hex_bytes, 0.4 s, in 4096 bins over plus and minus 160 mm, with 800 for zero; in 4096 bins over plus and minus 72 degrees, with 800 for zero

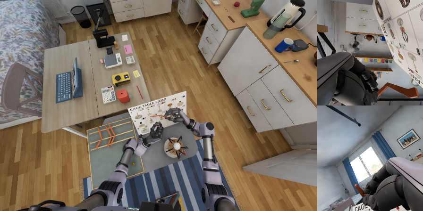R 49 690 199, -99 12 -5, -10 -45 89, 0, tips 15 39 124, 21 53 126, 5 54 125, -12 43 56, -28 40 51. L -2 767 171, 17 -68 71, -96 -29 -5, 0, tips 16 -37 123, 21 -56 124, 5 -43 73, -11 -40 65, -27 -38 59. Base. Head 5 69. Camera 1006, 0 93 36, 100 0 0

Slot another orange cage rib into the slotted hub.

8226154F091C6027F5FFF8008008008008008008008008008008008008008008008559AA6409095DCA32F237F98078077F980080680080A7FF8008007F58007F6807800800800800800
